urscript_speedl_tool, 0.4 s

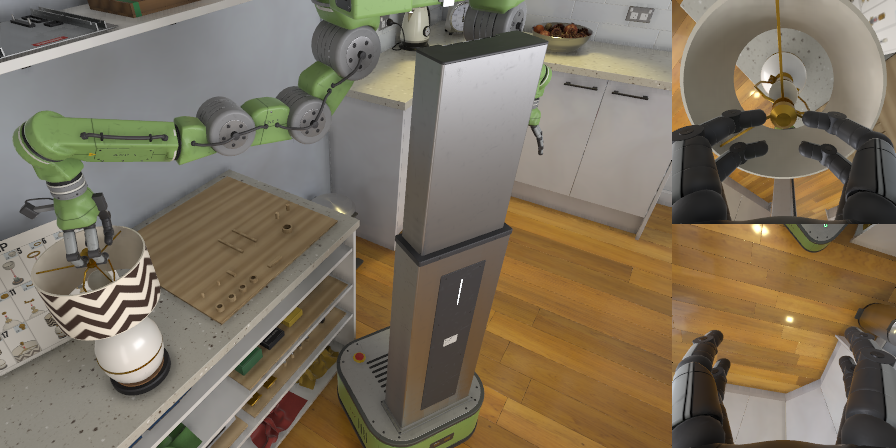R 619 790 1453, 0 100 0, -94 0 34, 126, tips 18 -74 147, 18 74 147, -18 74 147, -18 -74 147. L -488 596 693, 0 100 0, -23 0 97, 34, tips 18 25 131, 18 -25 131, -18 -24 130, -18 24 131. Base. Camera 1734, -2 61 79, 100 3 0

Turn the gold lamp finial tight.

speedl(in_tool([0.000, 0.000, 0.000, 0.00, 0.00, 0.00]), a=5) # right
rq_move(0) # right
set_thumb([0.000, 0.000, 0.000]) # right
set_index([0.000, 0.000, 0.000]) # right
set_middle([0.000, 0.000, 0.000]) # right
set_ring([0.000, 0.000, 0.000]) # right
speedl(in_tool([-0.023, 0.058, -0.084, 0.00, 0.00, -0.16]), a=5) # left
rq_move(136) # left
set_thumb([0.000, 0.033, 0.025]) # left
set_index([0.000, -0.040, 0.030]) # left
set_middle([0.000, -0.039, 0.030]) # left
set_ring([0.000, 0.042, 0.030]) # left
set_base([0.000, 0.000, 0.000])
